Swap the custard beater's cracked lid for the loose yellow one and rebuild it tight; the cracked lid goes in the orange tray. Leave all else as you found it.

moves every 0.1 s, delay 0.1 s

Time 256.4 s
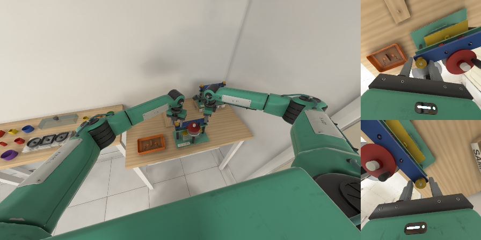C549 R540652383500600500512500599044e613578327 L494652369501600498598499481044e422591308

R500499498500443500500 L500499498500443500500
R499499499500443500500 L499499498500443500500
R499498499500444501500e498493503 L499499499500444500500
R499498499500451500500 L499499499500451501500
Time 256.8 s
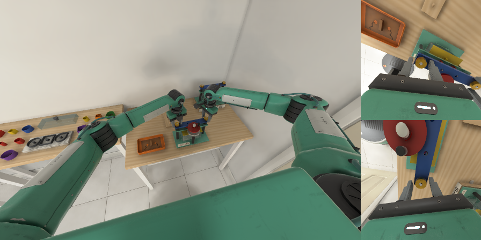C549 R540652383500600500443500582044e613577327 L494652369501600498586500551044e423594307

R500498499500464500460 L499499498500464501460
R499499498500492500460 L500499498501493500460
R499499499500521500468 L499499499501522500462
R499499499500543500500 L499499498500542500500e501495502
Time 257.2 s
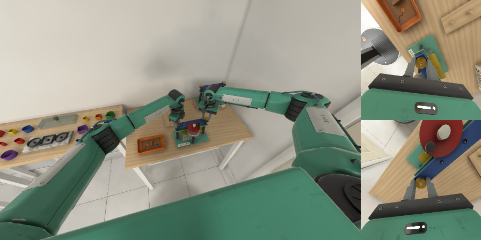C549 R540652383500600500407500537028e613575327 L494652369500600499544501590028e424596306

R499499499501553500500 L499499498500552500500
R499499499500556499500 L499499498500556500500
R499499499500557500500 L499499498500558500500
R499499499500557500500 L499499498500557500500
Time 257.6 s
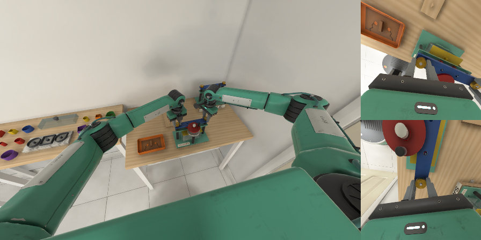C549 R540652383500600500453500588028e613577327 L494652369500600499591500541027e423593307

R499499499500558500500 L499499498499557500500
R499499499500558499500 L499499498499557500500
R499499499500557499500 L499499498500558499500
R499499499501557499500e498504500 L498499498500557499500
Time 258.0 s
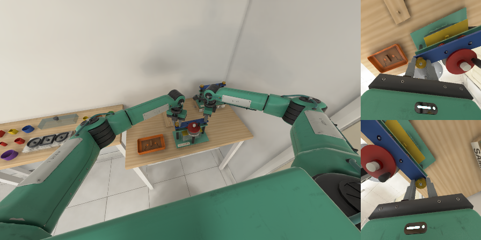C549 R540652383500600500525500597028e613579326 L494652369500600499595499469027e422589308

R499499499501558500500 L498499498499557500500
R499499499500557500500 L499499498499557500500
R500499499500557499500 L499499498499558500500e504497501
R499499499500557499500 L498499498499557500500
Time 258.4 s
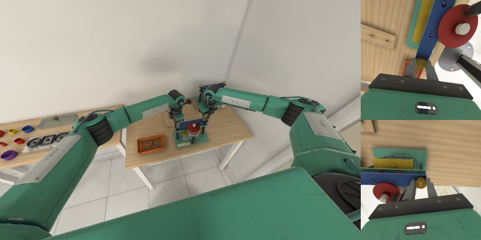C549 R540653383500600499593501537028e613581326 L494652369501600499531498405027e422586309

R499499499500557499500e497503501 L498499498499557500500
R499499498500557500500 L498499498499557500500
R499499498500557499500 L498499498499557500500
R499499498500558499500 L498499498500557500500
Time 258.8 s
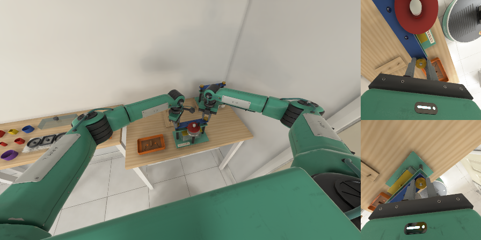C549 R540653383499600499590500457027e613583325 L494652369501600498451499413027e422584310

R499499498500557499500 L498499498500557500500
R499499499500558499500 L498499498500558500500
R499499499500556499500 L498499498500556500500
R499499499500551500500e497504501 L498499498500549500500
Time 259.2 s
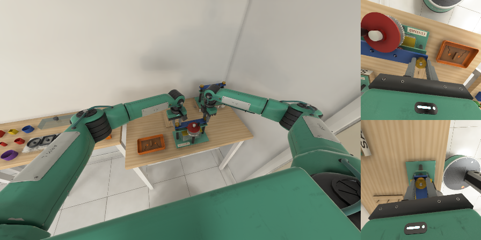C549 R540653383499600500530500404027e613586324 L494652369500600498402500478027e422581311

R499499499500541500500 L498499498500540500500
R499499499500525500500 L498499498500525500500
hold
hold
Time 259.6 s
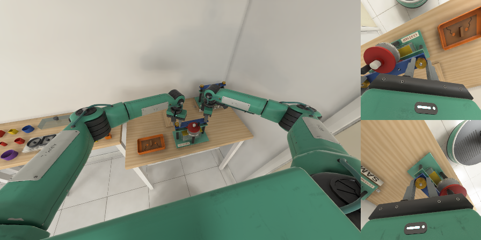C549 R540652383499600500476499403030e613587324 L494652369501600498405501530029e422579311

hold
R499499499500492500515 L498499499500493500516
R499499499500480500500 L498499499500481500500
R499498499500464500500 L498499500500465501500
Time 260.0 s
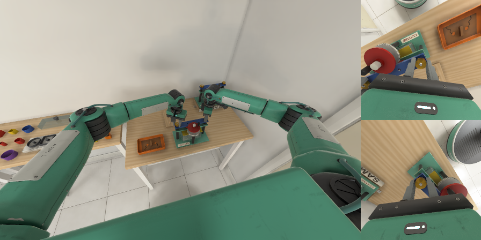C549 R540653383499600500477499403041e613587324 L494652369501600498405501530028e422580311

R499498498500452500500 L500499499500451501500
R500498498500445500500 L500498498500445500500
R500499498500444500500 L500498498500444500500e503509498
R499499499500443500500 L499499499500443500500
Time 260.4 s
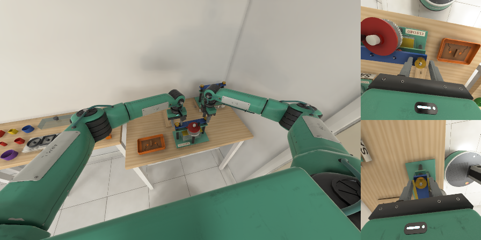C549 R540652383499600499539499408044e613585324 L494652369500600498406500467044e422581311

R499499499500446500500 L499500498500446500500
R499498499500458501500 L499499499500458500500
R500498499500473501460 L500499498500473500460
R500499498500497500460 L500499498501497500460
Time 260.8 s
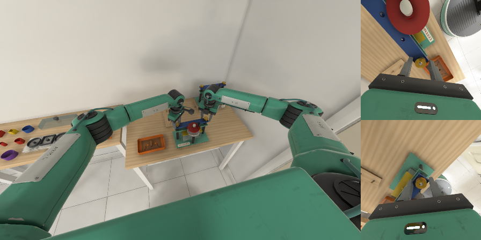C549 R540653383500600499591500459044e613584325 L493652369501600497453498412044e422584310

R500499498501519500460 L499499498501519500466
R499499498501539500490e498502501 L499499498500539500500
R499499499500549499490 L499499498500550500500
R499499499500545499490 L499499497500547500500
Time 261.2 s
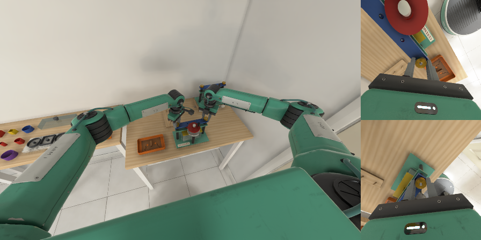C549 R540653383499600499581500442028e613584325 L494652369501600498438499422030e422583310

R499499499500534500490 L498499498500535500500
R499499499500519500490 L498499498499520500500
R499499498500508500490
hold
